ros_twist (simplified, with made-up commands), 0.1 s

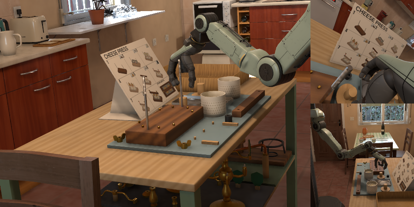R 701 -345 134, -1 1 -100, 90 -45 -1, 65, tips 20 13 149, 30 95 150, 8 99 150, -13 49 80. Base. Camera 87 1520 574, 36 -90 -25, -93 -35 -8

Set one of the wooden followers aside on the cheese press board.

twist: {linear: {x: 0.020, y: -0.004, z: -0.071}, angular: {x: -0.02, y: 0.01, z: -0.04}}
gripper: {position: 0.049}
thumb: {thumb_x: 0.000, thumb_y: 0.036, thumb_z: 0.000}
index: {index_x: 0.000, index_y: 0.032, index_z: 0.000}
middle: {middle_x: 0.000, middle_y: -0.031, middle_z: 0.000}
ring: {ring_x: 0.000, ring_y: 0.000, ring_z: 0.000}
cmd_vel: {linear: {x: 0.000, y: 0.000}, angular: {z: 0.00}}
